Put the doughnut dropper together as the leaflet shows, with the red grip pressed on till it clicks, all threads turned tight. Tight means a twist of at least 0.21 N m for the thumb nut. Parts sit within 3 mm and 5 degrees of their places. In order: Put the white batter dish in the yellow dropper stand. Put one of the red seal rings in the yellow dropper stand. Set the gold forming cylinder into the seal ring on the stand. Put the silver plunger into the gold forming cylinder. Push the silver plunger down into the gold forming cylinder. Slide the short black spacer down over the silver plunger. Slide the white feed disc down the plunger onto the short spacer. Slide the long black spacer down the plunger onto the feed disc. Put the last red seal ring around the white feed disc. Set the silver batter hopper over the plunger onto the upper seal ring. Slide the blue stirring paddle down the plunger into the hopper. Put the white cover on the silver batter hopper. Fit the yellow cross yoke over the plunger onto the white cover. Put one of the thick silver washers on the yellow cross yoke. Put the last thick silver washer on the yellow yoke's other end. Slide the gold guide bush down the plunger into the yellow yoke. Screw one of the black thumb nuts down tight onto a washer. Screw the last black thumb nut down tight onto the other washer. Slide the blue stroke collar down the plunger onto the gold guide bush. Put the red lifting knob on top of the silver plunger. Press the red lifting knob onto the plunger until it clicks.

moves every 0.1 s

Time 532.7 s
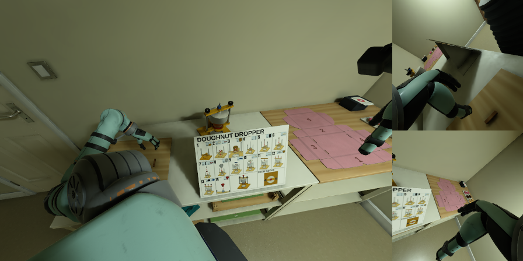C544 R577543289500600500578500562081t513490603i518589604m503590605e591491207 L438623348501600501400501500045t513489604i518432605m504432605e404597281 E552541

L462524471499513501500e497499477
L463524471499513501500e499500479
L462523472499513501500e499499481
L462523472500512501500
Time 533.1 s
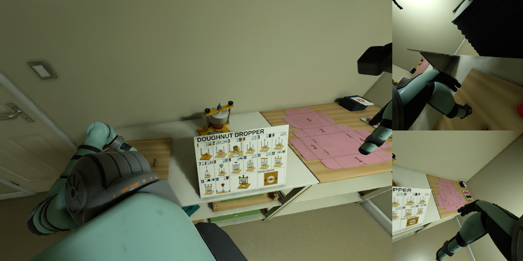C544 R577543289500600500578500562081t513490603i518589604m503590605e591491207 L421634335501600500402501520045t513489604i518432605m504432605e403596272 E552541

L464523473500513501500
L468521475499514501500
L474517479499511501500
L482512485
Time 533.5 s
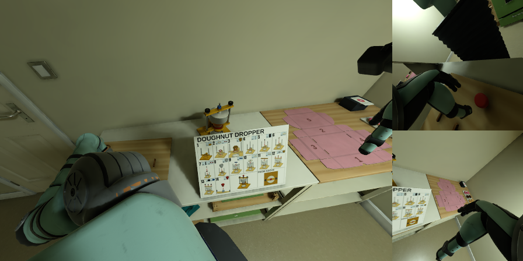C544 R577543289500600500578500562081t513490603i518589604m503590605e591491207 L407643325500600500408500538045t513489604i518432605m504432605e403595267 E552541

L489508490500502501500e499498496
L494505494e498497498
L497502497500500500500
hold
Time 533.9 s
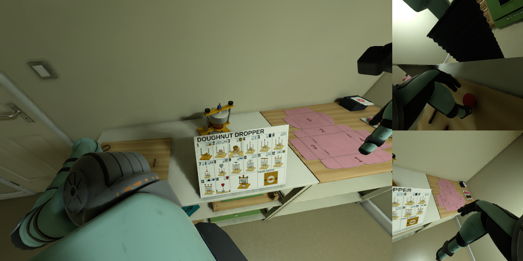C544 R577543289500600500578500562081t513490603i518589604m503590605e591491207 L404647322500600500408500540045t513489604i518432605m504432605e402595266 E552541

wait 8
L501499500
hold
hold
hold
hold
hold
hold
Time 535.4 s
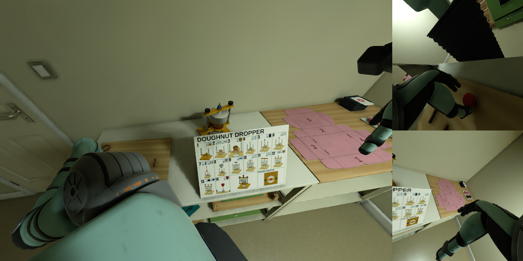C544 R577543289500600500578500562081t513490603i518589604m503590605e591491207 L404647322500600500408500540045t513489604i518432605m504432605e402595266 E552541

L501507499
L501514500
L500514500
L500510499
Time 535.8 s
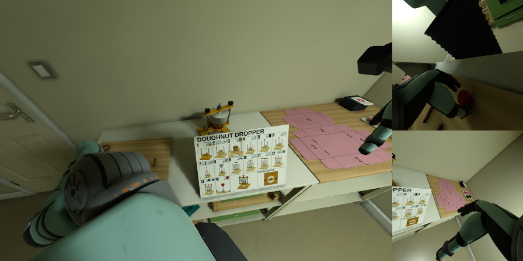C544 R577543289500600500578500562081t513490603i518589604m503590605e591491207 L404652322500600500408500540045t513489604i518432605m504432605e405598267 E552541

L501506499
L501503499
L500501499
hold
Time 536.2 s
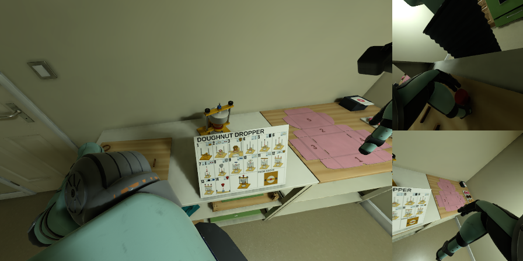C544 R577543289500600500578500562081t513490603i518589604m503590605e591491207 L404654322500600500408500540045t513489604i518432605m504432605e406599267 E552541

hold
Lt500497500i500503500m500503500
Lt500491500i500508500m500508500
Lt500498500i500501500m500501500
Lt500494500i500503500m500501500
Lt500497500i500504500m500504500
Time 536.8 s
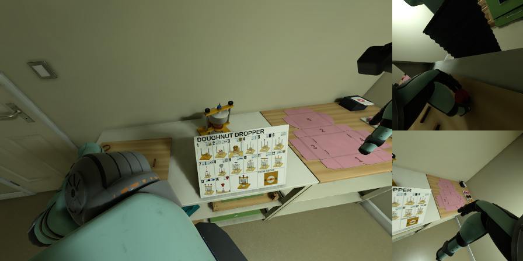C544 R577543289500600500578500562081t513490603i518589604m503590605e591491207 L404654322500600500408500540036t513485604i518436605m504436605e406599267 E552541

Lt500496500m500505500
Lt500496500i500505500m500505500
Lt500499500i500502500m499500500
Lt500495499i500504499m500501500
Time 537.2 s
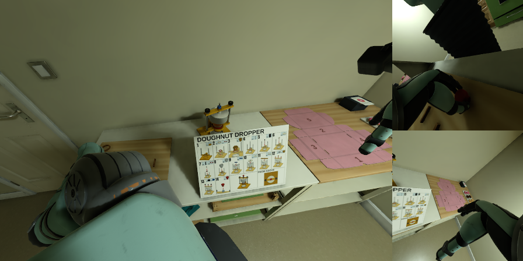C544 R577543289500600500578500562081t513490603i518589604m503590605e591491207 L404654322500600500408500540027t513481605i518441606m503441605e406599267 E552541

Lt501490498i500506498m500502499
Lt501493499i500505499
Lt501493499i500505499
Lm500502500
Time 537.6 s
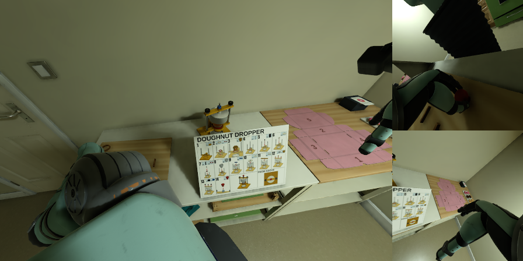C544 R577543289500600500578500562081t513490603i518589604m503590605e591491207 L404654322500600500408500540025t513479604i518442605m503441605e406599267 E552541

Lt500493499i499506499
Lm500503500
L501498499t501492498i499507499
L501492499t501491498
